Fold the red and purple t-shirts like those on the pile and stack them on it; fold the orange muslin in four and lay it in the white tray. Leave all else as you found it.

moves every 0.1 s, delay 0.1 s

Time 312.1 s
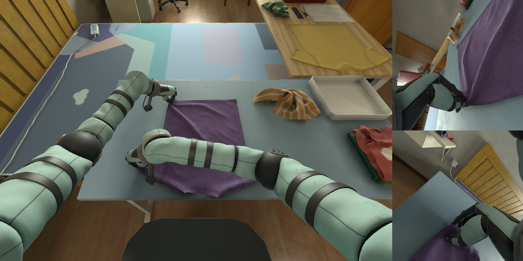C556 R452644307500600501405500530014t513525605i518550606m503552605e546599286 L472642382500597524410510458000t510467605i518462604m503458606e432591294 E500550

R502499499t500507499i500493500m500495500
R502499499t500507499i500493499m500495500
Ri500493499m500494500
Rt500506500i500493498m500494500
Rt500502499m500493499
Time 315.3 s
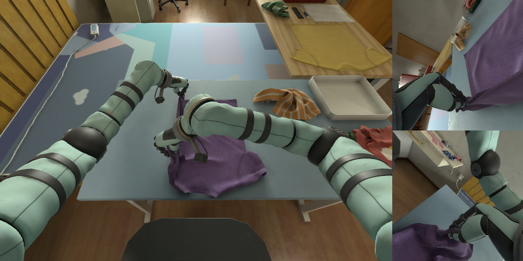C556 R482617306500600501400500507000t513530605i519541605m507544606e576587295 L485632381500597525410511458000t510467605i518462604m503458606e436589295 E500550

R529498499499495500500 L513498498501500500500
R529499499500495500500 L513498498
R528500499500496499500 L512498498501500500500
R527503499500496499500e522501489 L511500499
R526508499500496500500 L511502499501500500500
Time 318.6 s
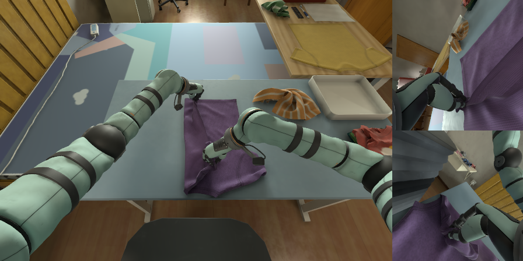C556 R511631306500600500400500490000t513530605i519541605m507544606e600590280 L498638381500596528410512459000t510467605i518462604m503458606e446588296 E500550

R475479499500504500500 L492490498
R473483499500505500500 L492491499
R470485499500505500500 L490490499
R468486499500505500500 L488490499499500500500
R466489499501505501500 L486492499
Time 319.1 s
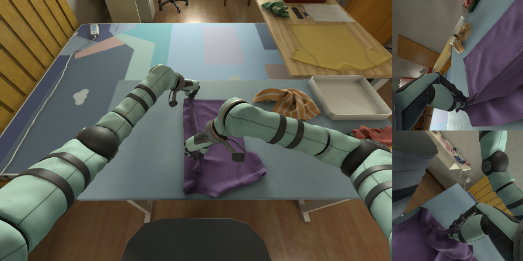C556 R496622306500600500400500499000t513530605i519541605m507544606e588588290 L493633381500596527410512458000t510467605i518462604m503458606e441588296 E500550

R466491499501505501500 L486492499
R467493499500506500500e469504509 L485494499499500500500
R467496500500506500500 L486496498
R468501499501505501500 L486499499
R470506499501505501500 L486500499
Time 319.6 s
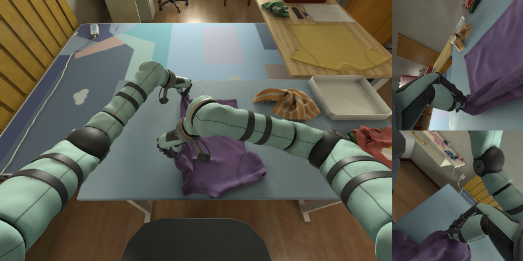C556 R478620306500600500400500509000t513530605i519541605m507544606e572590294 L486632381500597526410511458000t510467605i518462604m503458606e436589295 E500550

R471511499500506501500 L485501499499500500500
R471514499500506500500 L485503499
R474516499501505500500 L486504499
R479517499501504501500 L488504498
R485514499501503501500 L492503498499500500500
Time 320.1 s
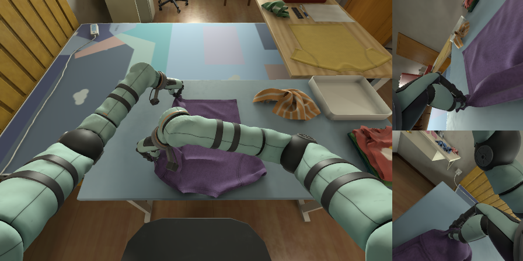C556 R463629306500600500402500519000t513530605i519541605m507544606e558594292 L478634381500597525410511458000t510467605i518462604m503458606e433590294 E500550

R490510499 L495501499
R495504499 L497500499
R499500499500501500500
R501499499
hold
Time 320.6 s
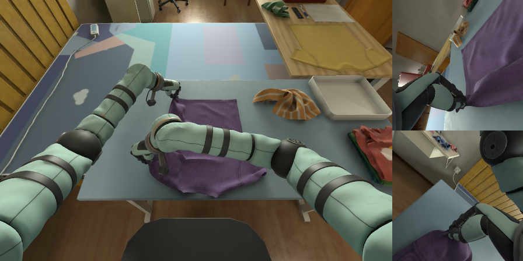C556 R460632306500600500402500521000t513530605i519541605m507544606e555595291 L476635381500597524410510458000t510467605i518462604m503458606e432590294 E500550

hold
hold
L501498499
R502498500
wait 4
R504497499 L503496499
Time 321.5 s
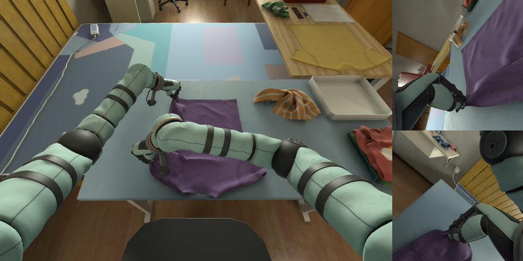C556 R460632307500600500402500521000t513530605i519541605m507544606e555595291 L476635382500597524410510458000t510467605i518462604m503458606e432590294 E500550

R508494498501499500500 L505494498
R513492498500497500500 L508493498
R517490499500496500500 L510493498
R521489499500496500500 L512493499
R524490499500496500500 L514494498
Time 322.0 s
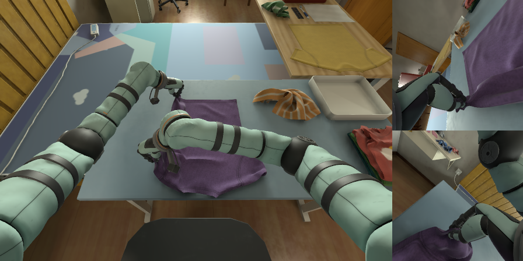C556 R468628306500600500401500516000t513530605i519541605m507544606e562593293 L481633382500597524410510458000t510467605i518462604m503458606e434589295 E500550

R525492499500495500500 L515496498501500500500
R526493499500495500500 L514497498
R526494499500495500500e523498497 L514497498
R526496499499494499500 L515498498501500500500
R526499499499494499500 L515499498502500500500
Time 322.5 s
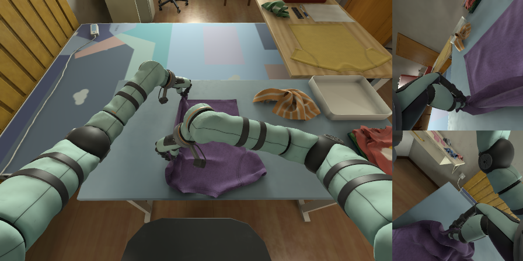C556 R482625306500600501400500506000t513530605i519541605m507544606e576591292 L489632381500597525410511458000t510467605i518462604m503458606e438588296 E500550

R526501499500494500500 L514500498
R525504499500494500500 L513502498
R525508499500495500500 L512504498501500500500
R524511499500495499500 L511506499
R522512498499495499500 L510507498501500500500
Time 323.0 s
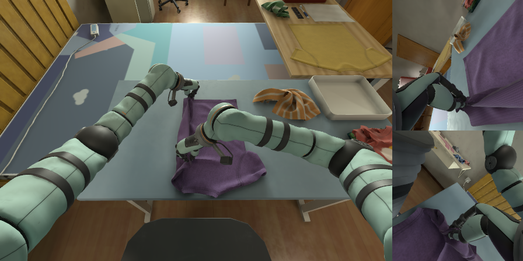C556 R495629307500600501400500496000t513530605i519541605m507544606e588591288 L496635382500596527410512458000t510467605i518462604m503458606e444588296 E500550

R519514499499495500500 L508507498
R517516499500495500500 L507508498
R514517499500496499500 L505508498
R511516499500497499500 L504507498
R508512499 L502505499
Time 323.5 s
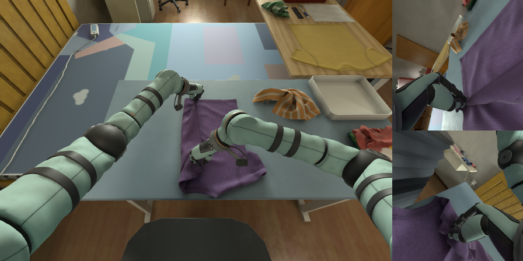C556 R504638306500600500401500488000t513530605i519541605m507544606e593593283 L499640381500596527410512459000t510467605i518462604m503458606e448587296 E500550

R505508499500499500500 L501502499
R502504499500499500500 L500500498
hold
hold
hold
hold
